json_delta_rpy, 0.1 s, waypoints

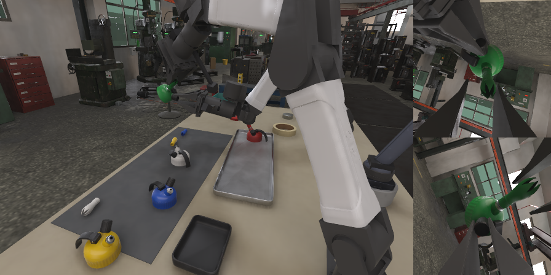R 578 21 184, 93 29 22, -18 -15 97, 18. L 564 43 247, 76 -30 -57, 31 95 -9, 36. Camera 178 583 363, 41 -81 -43, -89 -46 1

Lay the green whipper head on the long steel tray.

{"right": {"position": {"x": 0.1, "y": -0.1, "z": 0.1}, "rotation": {"roll": -0.7, "pitch": 0.0, "yaw": 0.0}, "grip": 0.11}, "left": {"position": {"x": -1.4, "y": 3.6, "z": -7.0}, "rotation": {"roll": -34.0, "pitch": 24.3, "yaw": 24.0}}}
